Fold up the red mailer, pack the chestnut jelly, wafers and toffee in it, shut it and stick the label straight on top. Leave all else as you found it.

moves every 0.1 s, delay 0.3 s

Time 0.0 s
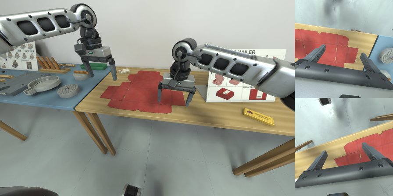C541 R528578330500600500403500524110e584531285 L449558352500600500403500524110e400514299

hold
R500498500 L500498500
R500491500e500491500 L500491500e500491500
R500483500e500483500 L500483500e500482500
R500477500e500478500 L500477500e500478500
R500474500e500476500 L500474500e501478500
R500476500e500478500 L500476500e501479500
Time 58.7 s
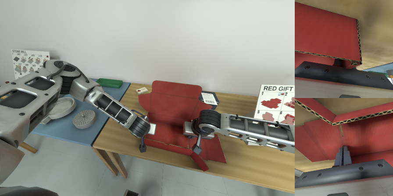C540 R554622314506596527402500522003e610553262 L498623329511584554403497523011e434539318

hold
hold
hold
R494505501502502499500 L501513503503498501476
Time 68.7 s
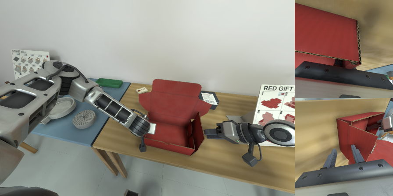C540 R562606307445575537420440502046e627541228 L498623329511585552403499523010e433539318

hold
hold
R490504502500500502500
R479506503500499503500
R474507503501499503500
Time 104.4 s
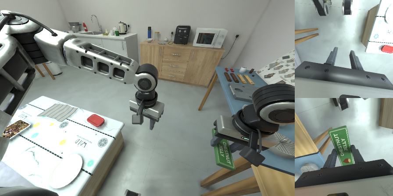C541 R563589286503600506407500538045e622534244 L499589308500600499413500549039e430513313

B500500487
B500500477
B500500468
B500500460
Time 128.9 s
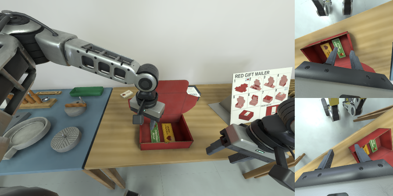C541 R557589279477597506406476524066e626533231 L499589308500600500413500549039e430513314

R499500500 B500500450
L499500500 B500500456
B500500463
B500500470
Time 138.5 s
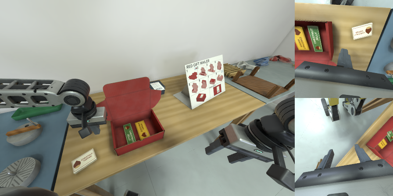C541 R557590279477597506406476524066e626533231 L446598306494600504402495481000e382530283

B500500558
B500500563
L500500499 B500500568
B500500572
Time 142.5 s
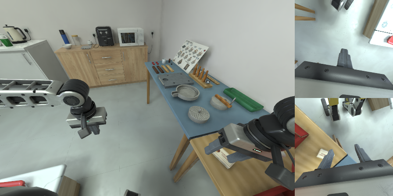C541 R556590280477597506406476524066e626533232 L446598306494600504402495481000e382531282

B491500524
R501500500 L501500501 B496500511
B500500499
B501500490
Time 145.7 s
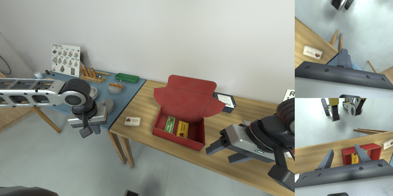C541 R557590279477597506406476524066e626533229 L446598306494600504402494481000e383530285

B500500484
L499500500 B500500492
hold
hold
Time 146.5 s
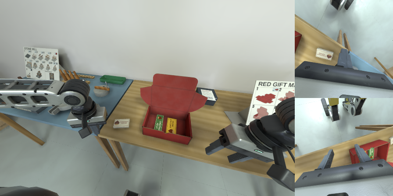C541 R557590279477597506406476524066e626533231 L446598306494600504402495481000e382531283

L511508522499534498540
L513509526499541498540
L514509527500544499540e514497518
L514509528500545498540e514495517
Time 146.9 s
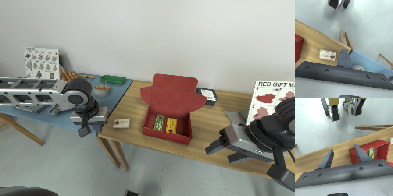C541 R557590279477597506406476524066e626533231 L448599309495600505400495499000e383530285

L514509528500545498519
L514510527500545498500
L515510527500545498500
L514509526500543498500
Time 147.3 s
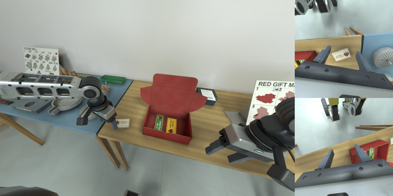C541 R557589279477597506406476524066e626533231 L454603321501600505419498559080e389529292

L511507520500535499500
L507505514500524499500
L503502507500513499500
L501500502
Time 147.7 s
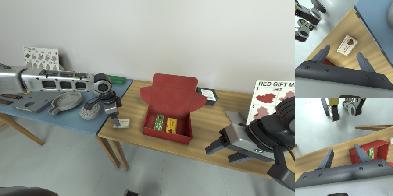C541 R557589279477597506406476524066e626533231 L461608334506600501480500598086e398531301

L500500500501500500500e500496500
hold
L500500500
hold
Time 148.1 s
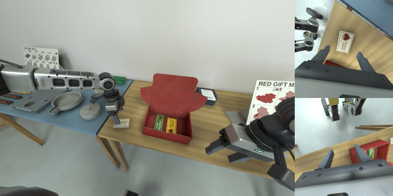C541 R557589279477597506406476524066e626533231 L462609337507600499496501600086e399531302

hold
L500511500
L499523499
L499532499
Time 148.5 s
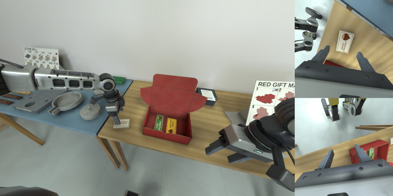C541 R557590279477597506406476524066e626533231 L462609337507600500496500600086e399531302

L499534499
L499528499
L499518500
L499509500
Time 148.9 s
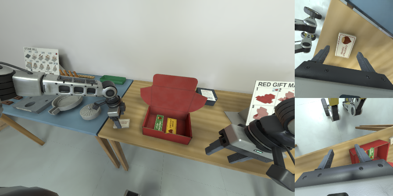C541 R557590279477597506406476524066e626533231 L462620336507600500496500600086e401534303

hold
hold
L500499500500500500460
L500499500500500500460
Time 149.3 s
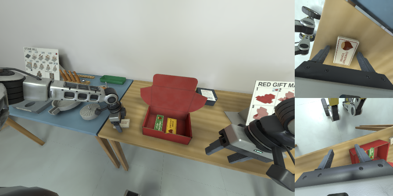C541 R557590279477597506406476524066e626533231 L462627336507600500496500600086e402538304

L500500500500500500460
L500500500500500500490
L500500500500500500490
L500500500500500500490
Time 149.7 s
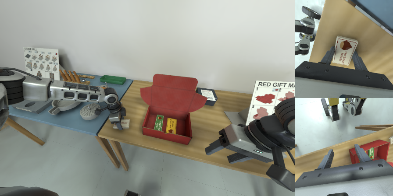C541 R557590279477597506406476524066e626533231 L462627336507600500496500600056e402538304

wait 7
L501486500
L502471500500499500500e496486498
L510457499500494500500e499479499
L522451498500488500500
L538456496500478500500
L551468494499470501500
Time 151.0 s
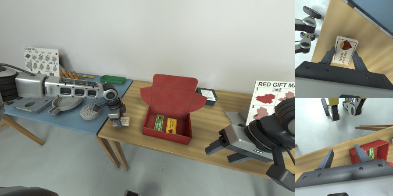C541 R557590279477597506406476524066e626533231 L462618336507600501494500600056e401535304

L558476494499466500500e544486523
L560481495500465500500e549486521
L560491496500464500500e556493519
L562502498500464500500e561500516
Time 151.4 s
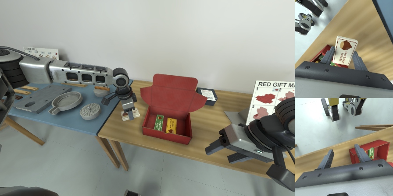C541 R557590279477597506406476524066e626533231 L484600334506600503453500588056e414526311

L562510500501465499500e563506511
L559512501501466499500e561508505
L546511501500473499500
L531507501501483499500
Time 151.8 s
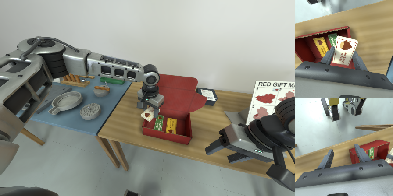C541 R557590279477597506406476524066e626533231 L507599332503600505418500557056e434524317

L514504501501492499500
hold
hold
L500500500
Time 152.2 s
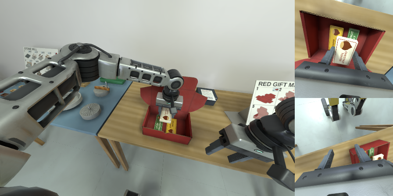C541 R557590279477597506406476524066e626533231 L525602332501600507403500526056e455528317

hold
hold
hold
L499506501
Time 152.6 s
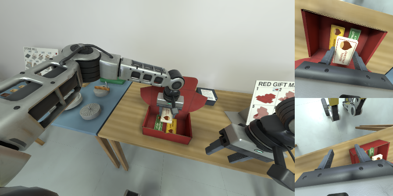C541 R557590279477597506406476524066e626533231 L525603332502600507403500526056e456528317

L499514501
L500523500
L500528500
L500530500
L500529500e506514499
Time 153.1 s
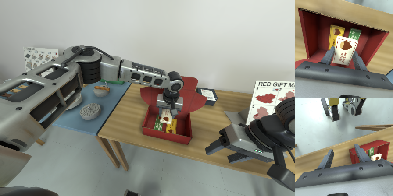C541 R557590279477597506406476524066e626533231 L525607333502600507403500526056e456531317

L500521500
L500512500
L500505499
hold
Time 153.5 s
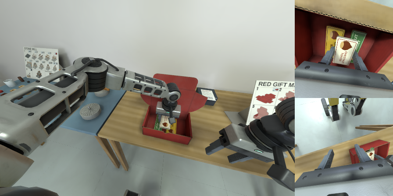C541 R557589279477597506406476524066e626533231 L525620333501600507403500526056e458538317

hold
L500500500500500500512
hold
hold
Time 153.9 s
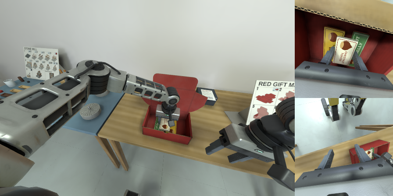C541 R557589279477597506406476524066e626533231 L525621332502600507403500526056e459538317

hold
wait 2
R501487502499493490500 L500492500
R502475509500486481510 L500481500
R505477534508486482500 L499470501
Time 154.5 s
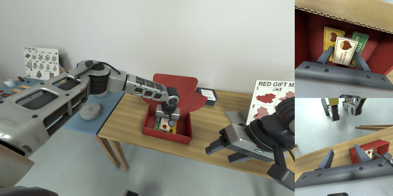C541 R557589279477597506406476524066e626533231 L525621332502600507403500526068e459538317

R509485557516489489500 L500463501
R512492569521492495500e494496514 L500463500e495476499
R512497572524494498500e497501507 L496466500
R512498573524495499500e499508506 L476463503498504501500
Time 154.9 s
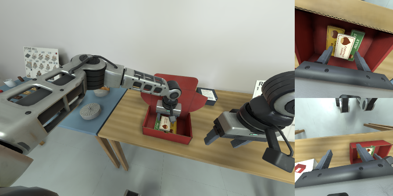C541 R559581289497599511400496507076e622528244 L525612332502600507403500526068e457534317

R511498569523495500500e498509506 L455459507497508501509
R508498554519496500500 L445458512500511499500
R506498535513497500500 L446461517506512497500
R503498518 L456471530521513490500
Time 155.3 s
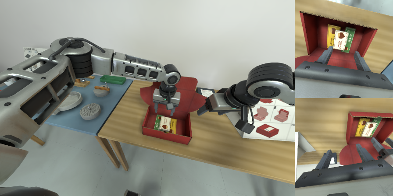C541 R564580320498590543400499497076e620529249 L518596334501600506404500530068e451525317

L467484540533513483500e432500478
R500500501501500500500 L479491533530511484500
L490495521521507489500
L497499511511503495500
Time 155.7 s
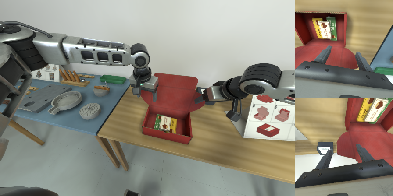C541 R566579333496583556400500493076e619530251 L496580347519593532413502549077e416518311

hold
hold
L499500500500500500500
L500500500
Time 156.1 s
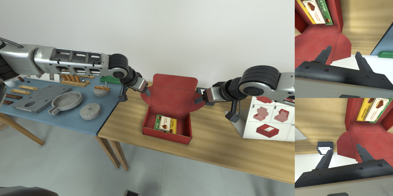C541 R566579333496582557400500493076e619531251 L493579352531582547416500555077e408521307

hold
hold
hold
R498510508 L504510507499499500500
R497520517499501501500 L509519514
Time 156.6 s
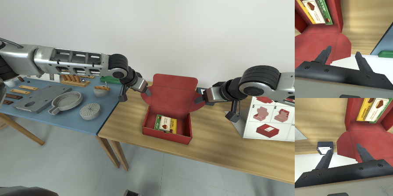C541 R566579333496582557400500493076e619531251 L493579352531582547416500555077e408521307

R497523521 L512523517499499500500
R496518519 L513519515
R494511512 L511510508
R494504505500501500500 L508503501500499500500
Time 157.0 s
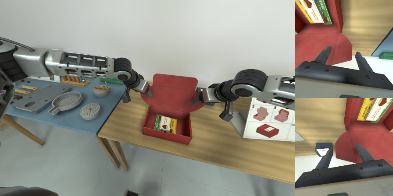C541 R565586339496583556400499494076e616534256 L497586357530583547416501554077e413524310

R494500500500506500500 L506499497501494500500
R494499498501511499500 L504499495501489500500
R493499495501516500500 L503499493501485500500e514497505
R493499492501518500496 L503499490501482500496e515494505
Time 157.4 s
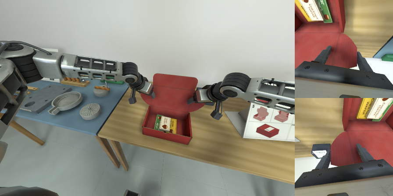C541 R563589342497583556400499496077e614535259 L500588359529583547415501552077e416526312

R492499488501514500500 L501499486501486499500
R491499485501508500483 L500500482501492499484
R489499484 L501500481
R487501485501501500484 L505501481500499500483
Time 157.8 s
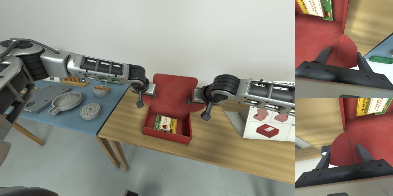C541 R562588340512582555402501521076e611535263 L500588356517582554405499530076e421525314

R485500488 L508500483
R484501493501499500485 L510501486501500500486
R486500497e494498507 L511500490
R490500499500500500490e495497506 L509500493501501499489
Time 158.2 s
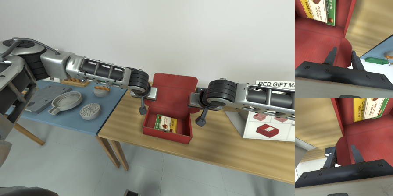C541 R557588333515581556403500526045e610536265 L501588348514582556403500525044e424525314

R497500499 L502500498
R504500498500500500479 L495500500500500500480
R505500498 L494500501
R501500499
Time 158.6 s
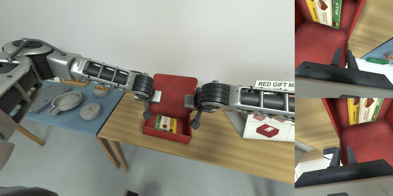C541 R552589332515581556403500525021e608536267 L504589345515581557403500526020e426525315

hold
hold
hold
R499503497506500499500 L499503497505500499500
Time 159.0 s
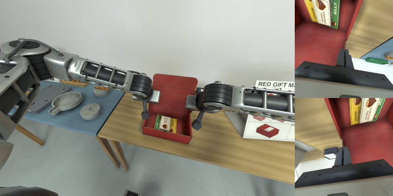C541 R554589331515581557403500525002e609536266 L502589345515581557403500525003e425525315

R498506493512500497500 L498507493512500498500
R498511488518500495500 L497511488518500496500e504515502
R497514486523500494500 L496514486522500495500e508522503
R497517486525500494500e495529500 L497517486525500494500e513531503
R497519488526500493500e491532502 L497519488526500494500e518537503
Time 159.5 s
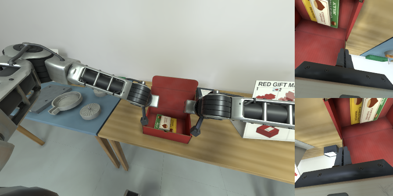C541 R553591329518570569403500525002e610540265 L502591342518569570403500525003e425529315

R497520490525500494500e487533502 L498519489525500494500e519541501
R498519492523500495500 L499518491523500495500e514546496
R498515494518500496500e489530497 L499515494518500496500e505542492
R498511496512500497500e493527493 L499511496512500497500e500532491
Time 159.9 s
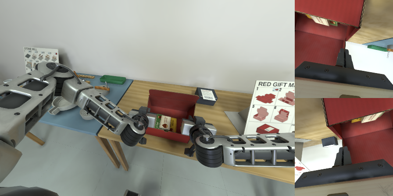C541 R552599323523536590403500525002e606554265 L500599337524535591403500525003e431545316

R499506498506500498500e497516494 L500506498506500499500e499517495
L500502499502500500500
hold
hold
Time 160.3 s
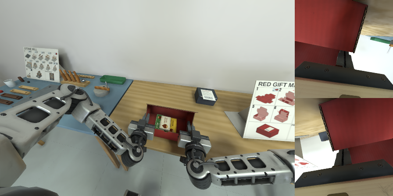C541 R551603321525515596403499525002e603564263 L500603335525515596403500525003e433558313

hold
L501500500500500500518
hold
hold
R500501500500500500500
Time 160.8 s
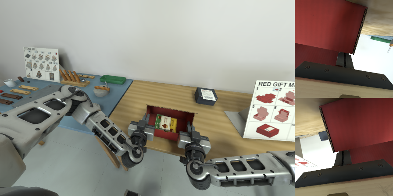C541 R551603321525515596403499525002e603564263 L500603335525515596403499525003e432558313

L497499492e496505497
L494497477e490516492
L485495469e478522486
L473495473e463520480
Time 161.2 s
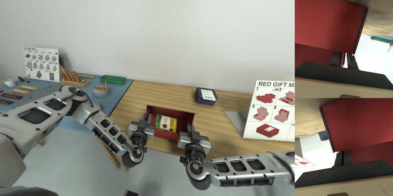C541 R551604321525515596403499525002e603564263 L500603334525515596403499525021e433559313

L463496491497500501500e447506476
L460498516492500502500e437487475
L469494531487504504500
L485486533481512505500
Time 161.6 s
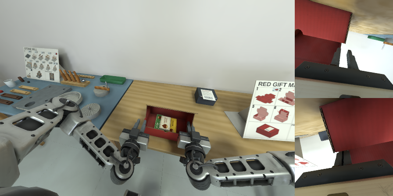C541 R551604321525515596403499525002e603565263 L491602323525516596403499525021e423566307

L497479527477516505534
L502478517479516504500
L504479509482514503500
L504480506484513502500e489467491
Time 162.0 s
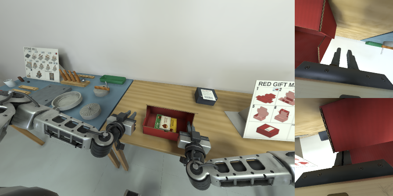C541 R552603321525515596403499525002e603565263 L481596337535543583408500538040e394546297

Re499498501 L504480505484513502500e494467493
L506480505485513504500e501468499
L509480504487515507500
L511480503488516508500
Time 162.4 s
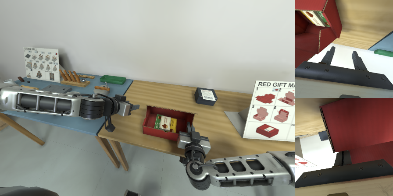C541 R552604321525515596403499525002e603565263 L482588340546561564416507554055e389536293

L513480502488516509500e515480512
L524480495494521515500e527484522
L538481486501528522500
L546482483505532525500
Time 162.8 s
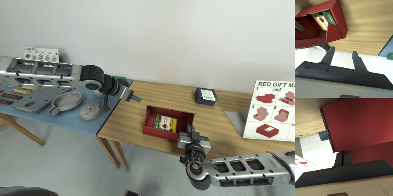C541 R551604321525515596403499525002e603564264 L486579342551576540429511569055e391522294

L546482483507532526500
L545488482507532527500
L544495481507532527500e575476512
L539505482506530524500e569485506
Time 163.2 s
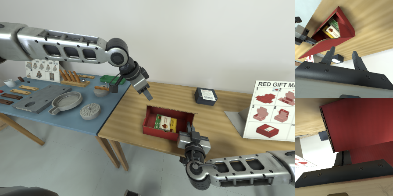C541 R551604321525515596403500525002e603564264 L502570336536590523463491592055e409512305

L531513483505525519500e558495502
L518516485503515511500
L504515487502505504500
L498517489
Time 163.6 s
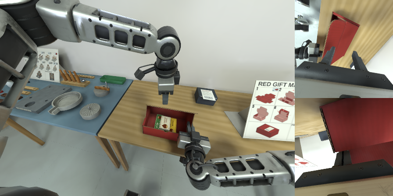C541 R551604321525515596403500525002e602564264 L520570328511597522514477596055e440502311

L498522491
L498526492
L498527494
L500525499
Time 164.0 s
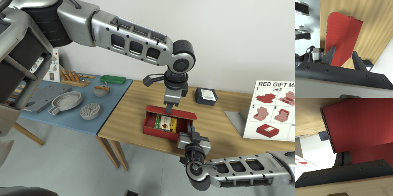C541 R552604321525514596403500525002e603565264 L522577323506597524524476594054e450503311

L501522505
L502518509500500500500e505508503
L502515511502500500488
L502511511510500498500
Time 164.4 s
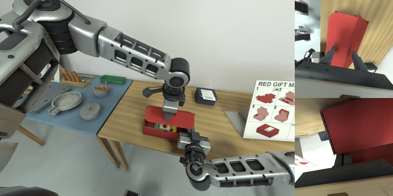C541 R551604321525515596403500525002e603565264 L522586323506597524524476594054e451508313

L502506511519500495478
L500505507515500496500
L499506501505500498500
L499505501
